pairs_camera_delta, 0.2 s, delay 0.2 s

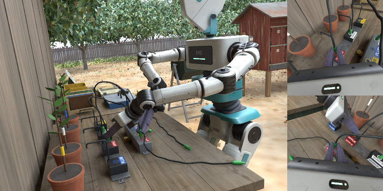R -11 154 1024, -34 80 -49, -85 -4 52, 13. L -147 165 994, -60 58 55, 52 -24 82, 13. Base. Camera 1266, -9 -97 -23

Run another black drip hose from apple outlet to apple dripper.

R: position x=+9 y=+2 z=-1 grip=-13 | L: position x=+0 y=+4 z=+1 grip=-13 | base forward=+0 left=+0 turn_left=+0.0
